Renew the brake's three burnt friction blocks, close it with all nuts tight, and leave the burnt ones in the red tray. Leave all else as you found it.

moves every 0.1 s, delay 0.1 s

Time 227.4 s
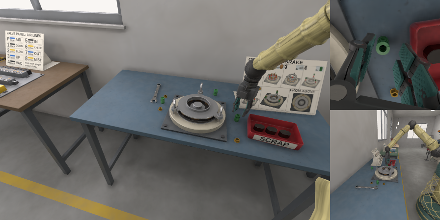C539 R597631418500600499569500428040e604492330

R498503500501528499500
R498503499500537499500
R498504500500541500500
R498504500500541500500e466496512
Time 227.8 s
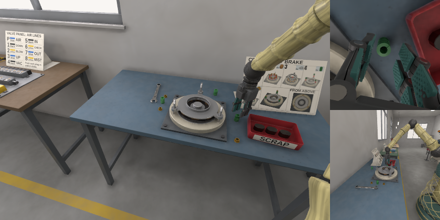C539 R596633418500600500529500404040e593489334

R498505500500538499500
R498505500500534499500
R499511500500521500500
R500517500501509500500
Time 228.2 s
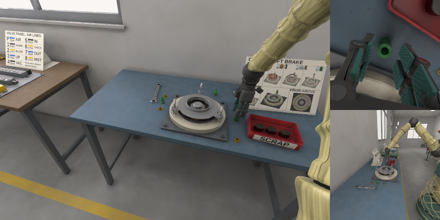C539 R596635418500600499480499402040e583488338

R501519499
R499514499
R499506500
R499501499500500500460
